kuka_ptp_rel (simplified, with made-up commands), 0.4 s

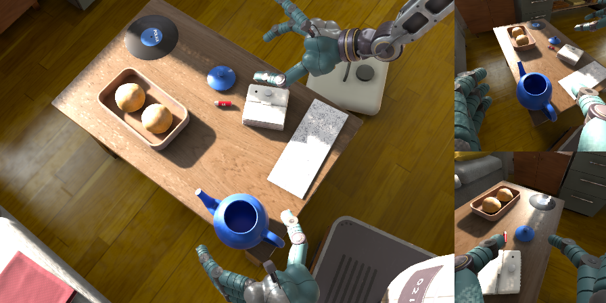R joints 64 61 18 106 124 39 -118, 712 -500 680, 86 13 -50, 22 -97 12, 99, tips 0 -74 232, 37 164 206, 0 53 235, -37 164 206. L joints 88 102 46 141 3 -45 -46, 524 26 725, 68 -49 -55, -58 -81 1, 189, tips 0 110 232, 37 -107 234, 0 -107 234, -37 -108 234. Torso joints 65. Camera 459 158 1727, 20 -29 -93, -89 -44 -5

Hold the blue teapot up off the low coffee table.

R: PTP_REL {A1 -8.97, A2 5.07, A3 -1.00, A4 -6.58, A5 17.43, A6 -3.07, A7 -2.60}
R: GRIP(65.1)
R: SET_thumb({thumb_x 0.0, thumb_y 13.4, thumb_z 0.0})
R: SET_middle({middle_x 0.0, middle_y -14.3, middle_z 0.1})
L: PTP_REL {A1 -0.46, A2 7.94, A3 -9.74, A4 -0.51, A5 -17.96, A6 -13.18, A7 10.94}
SET_torso({t1 -0.9})
